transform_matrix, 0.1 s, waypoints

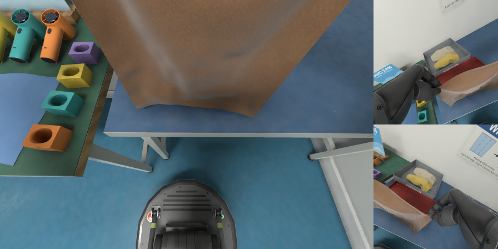R 432 -155 1080, 0 20 -98, 100 0 0, 0, tips 14 39 125, 24 47 125, 7 48 125, -10 43 56, -22 42 51. L 430 96 1080, 0 -21 -98, -100 -1 0, 0, tips 16 -42 124, 24 -49 125, 6 -45 124, -10 -43 56, -22 -42 51. Base. Head 0 45. Camera 256 0 1086, 39 0 -92, 0 -100 0
right matrix: -0.002 1.000 -0.002 0.432 0.979 0.002 0.202 -0.155 0.202 -0.002 -0.979 1.080; gripper: 0.000; thumb: 0.014 0.039 0.125; index: 0.024 0.047 0.125; middle: 0.007 0.048 0.125; ring: -0.010 0.043 0.056; little: -0.022 0.042 0.051
left matrix: 0.006 -1.000 0.001 0.430 -0.978 -0.006 -0.209 0.096 0.209 0.000 -0.978 1.080; gripper: 0.000; thumb: 0.016 -0.042 0.124; index: 0.024 -0.049 0.125; middle: 0.006 -0.045 0.124; ring: -0.010 -0.043 0.056; little: -0.022 -0.042 0.051
base: 0.000 0.000 0.000
head: -0.002 0.784

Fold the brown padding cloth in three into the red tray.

right matrix: -0.005 1.000 0.007 0.432 0.978 0.004 0.208 -0.155 0.208 0.008 -0.978 1.080; thumb: 0.020 0.075 0.106; index: 0.018 0.031 0.116; middle: 0.004 0.031 0.115; ring: -0.010 0.044 0.056; little: -0.021 0.042 0.051
left matrix: 0.005 -1.000 0.000 0.430 -0.978 -0.005 -0.206 0.096 0.206 0.001 -0.978 1.081; thumb: 0.021 -0.080 0.102; index: 0.017 -0.030 0.116; middle: 0.003 -0.029 0.112; little: -0.021 -0.041 0.052
head: -0.003 0.780
